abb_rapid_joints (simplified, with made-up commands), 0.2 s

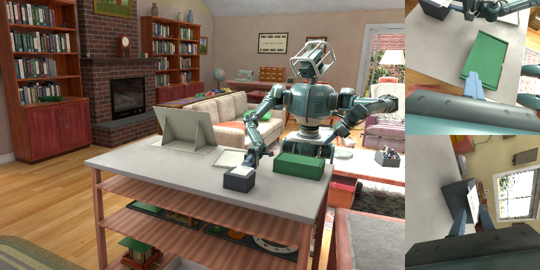R joints 63 19 -80 51 -24 -36 11, 774 -176 77, 98 -5 -17, 17 0 98, 30. L joints 100 42 -102 74 131 -66 -59, 573 159 194, 7 -60 -79, -99 -13 1, 0. Torso joints 356. Base. Camera 2139 258 608, -86 -43 -26, -45 89 2
T_ROB_R: MoveAbsJ [63.1,18.5,-80.2,51.4,-24.5,-35.7,11.2], v10, fine, tool0;
T_ROB_R: g_MoveTo 29.6;
T_ROB_L: MoveAbsJ [100.3,41.8,-102.1,73.6,130.7,-66.0,-59.2], v10, fine, tool0;
T_ROB_L: g_MoveTo 0.0;
Set_torso [355.6];
Set_base [0.0,0.0,0.0];

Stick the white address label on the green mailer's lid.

T_ROB_R: MoveAbsJ [63.0,18.6,-80.2,51.3,-25.2,-35.7,11.5], v10, fine, tool0;
T_ROB_R: g_MoveTo 1.2;
Set_base [-0.1,0.0,0.0];
